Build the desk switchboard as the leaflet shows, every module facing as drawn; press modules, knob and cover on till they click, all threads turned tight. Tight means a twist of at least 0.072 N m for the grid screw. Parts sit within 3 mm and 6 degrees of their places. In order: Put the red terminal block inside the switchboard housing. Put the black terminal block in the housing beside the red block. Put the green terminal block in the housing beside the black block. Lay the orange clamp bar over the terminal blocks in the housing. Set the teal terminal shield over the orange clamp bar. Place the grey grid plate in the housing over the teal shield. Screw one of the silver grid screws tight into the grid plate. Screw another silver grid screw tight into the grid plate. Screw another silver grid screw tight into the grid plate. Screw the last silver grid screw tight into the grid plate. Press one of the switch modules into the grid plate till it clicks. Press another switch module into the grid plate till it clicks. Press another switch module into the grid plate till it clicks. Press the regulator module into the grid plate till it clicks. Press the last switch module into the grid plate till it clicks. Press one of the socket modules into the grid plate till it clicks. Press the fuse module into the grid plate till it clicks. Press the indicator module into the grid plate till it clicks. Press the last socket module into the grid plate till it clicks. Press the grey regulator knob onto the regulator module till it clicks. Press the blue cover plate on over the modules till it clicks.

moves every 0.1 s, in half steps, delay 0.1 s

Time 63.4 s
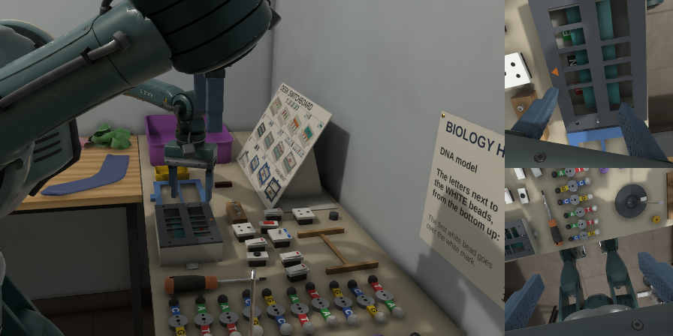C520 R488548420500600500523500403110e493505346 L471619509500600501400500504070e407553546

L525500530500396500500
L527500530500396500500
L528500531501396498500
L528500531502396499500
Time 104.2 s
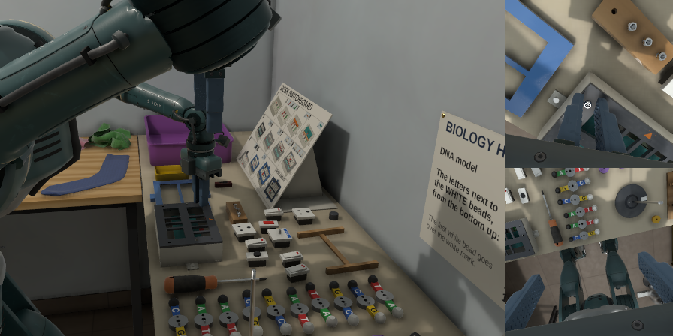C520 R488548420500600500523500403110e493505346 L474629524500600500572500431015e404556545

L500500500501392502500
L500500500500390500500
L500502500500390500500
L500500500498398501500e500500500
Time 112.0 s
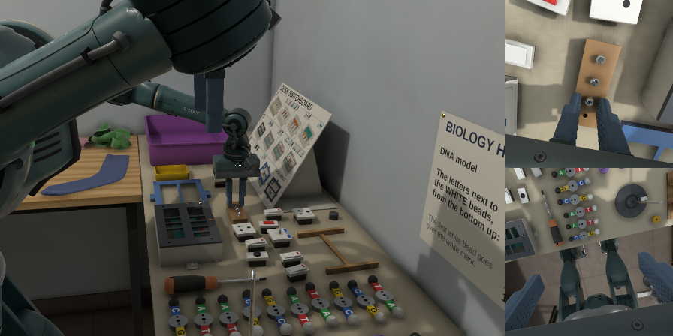C520 R488548420500600500523500403110e493505346 L495635534500600500403500477018e423560541

hold
hold
hold
L498484501
L496456499
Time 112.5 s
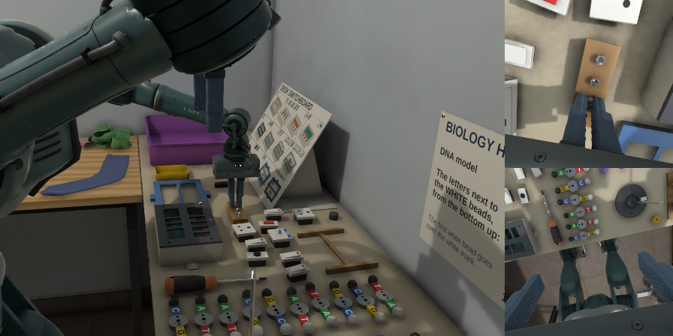C520 R488548420500600500523500403110e493505346 L495635534500600500403500477008e423560541

L486440496500486500500
L470442490501460502500
L465454487501432502500
L466472489500408500500
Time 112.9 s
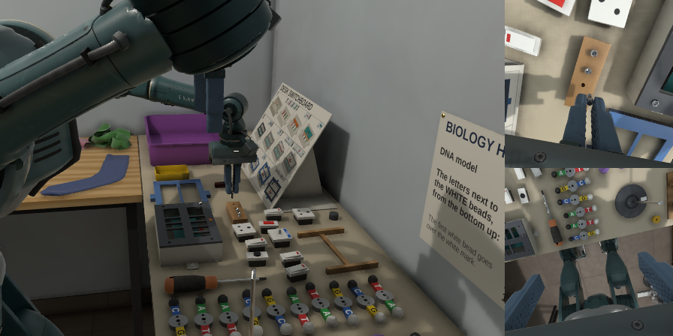C520 R488548420500600500523500403110e493505346 L491623533500600500407500463008e418556543

L468486489500394500500
L465492487500390500500
L461494486500390500500
L458498485498388501500
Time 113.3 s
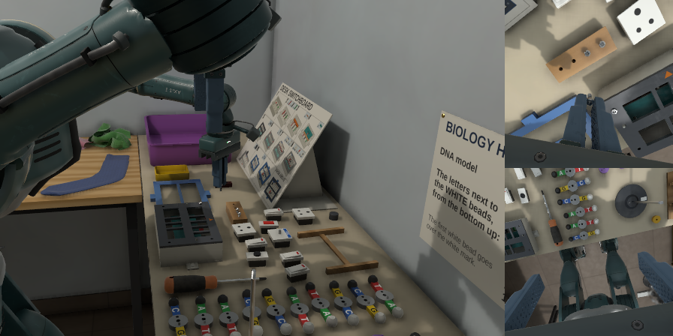C520 R488548420500600500523500403110e493505346 L484619530500600501458501409008e411554545

L458500485498388501500
L458500483500390500500
L456500484500390500500
L454502484500388500500e466484504
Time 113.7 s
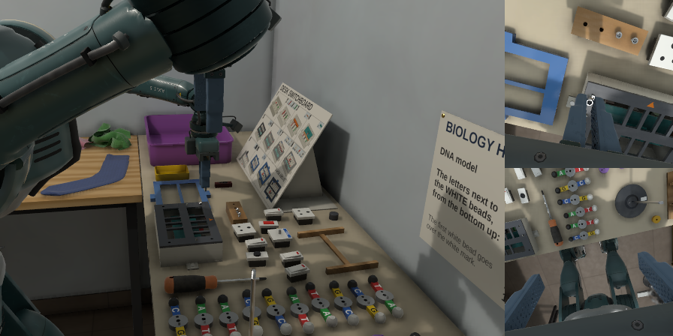C520 R488548420500600500523500403110e493505346 L475618526500600501540501408008e404553546

L456500486500388500500e466482504
L458500485498390501500e471482502
L456500484498390501500
L456500484500390500500
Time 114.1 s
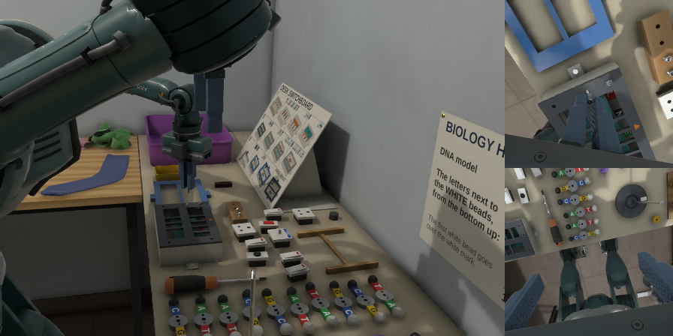C520 R488548420500600500523500403110e493505346 L465619523500600501595501469008e396549547

L458502483501390502500
L461504486499390502500
L468514489498410501500
L476526490500444500500
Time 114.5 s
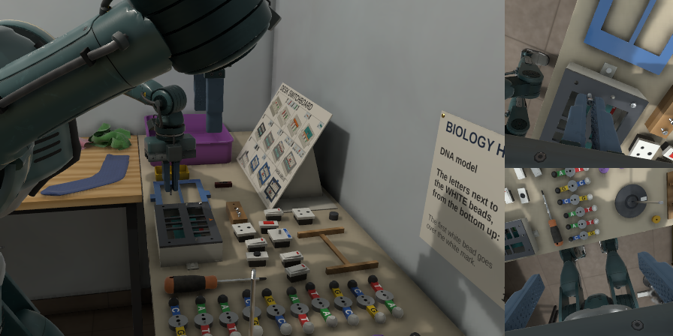C520 R488548420500600500523500403110e493505346 L456619519499600501586500550008e389546546

L488524495500474500500
L495512497
L500504500500498500500
L500500500
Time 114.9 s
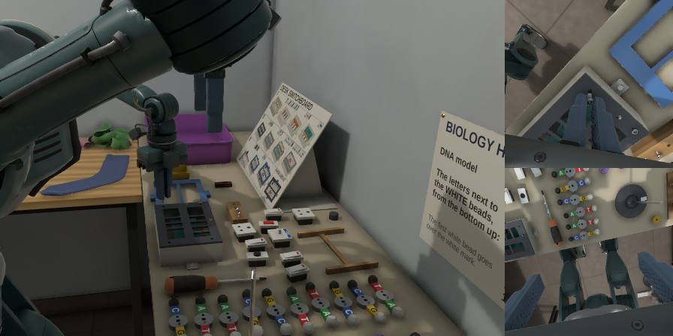C520 R488548420500600500523500403110e493505346 L452623518499600500570500571008e387546546

hold
L501502502
L499506504
L499510502
L501512502
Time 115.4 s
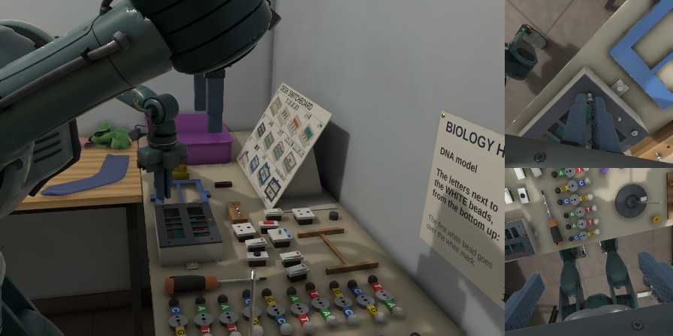C520 R488548420500600500523500403110e493505346 L452624518499600500570500572008e387546546

L500514500
L500512500
L500512500498500501500
hold
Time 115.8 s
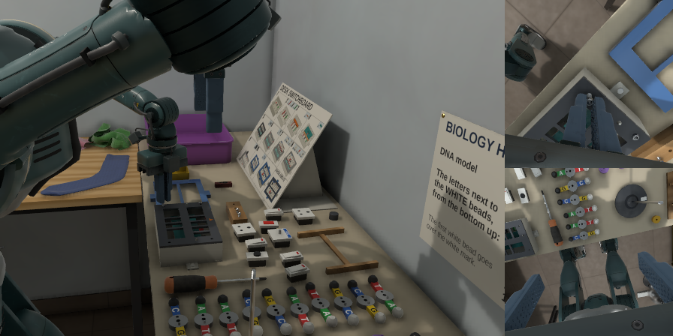C520 R488548420500600500523500403110e493505346 L452626519499600501570500572008e388546546

hold
L498500501
L498492501
L500490500
